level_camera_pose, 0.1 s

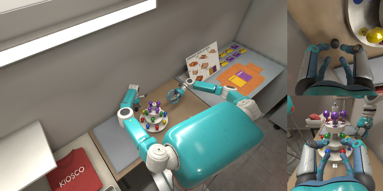R 174 998 741, -79 17 -59, -33 70 64, 44, tips 0 -29 123, 29 0 123, 0 29 123, -29 0 123. L -101 1091 752, -1 100 0, 86 1 -51, 38, tips 0 26 123, 26 0 123, 0 -26 123, -26 0 123. Base. Camera 1163, -3 79 62, 100 3 0
R543749435421517441467570564044t500500500i500500500m500500500r500500500 L475773438499600500586501449038t500500500i500500500m500500500r500500500 B500500500

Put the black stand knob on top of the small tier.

R543749435422517441467570564044 L475779438499600500586501449042t500503500i502500499m500498500r498500500
